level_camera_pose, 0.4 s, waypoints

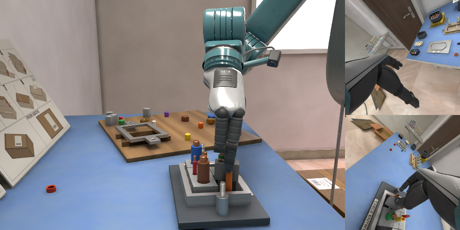R 83 184 482, -1 100 0, -19 -1 -98, 10, tips 15 29 123, 15 66 126, 7 43 74. L 444 19 5, -1 100 0, 49 0 87, 96, tips 15 12 123, 21 -106 124, 4 -106 125. Base. Camera 267, 0 23 97, 100 2 0
R521546370499600500481499402010t500500500i500500500m500500500 L611505251499600500549500587096t500500500i500500500m500500500 B500500500

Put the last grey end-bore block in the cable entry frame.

R521547371500600500481500402013t500497502i499500500 L611505251500600500549500587096
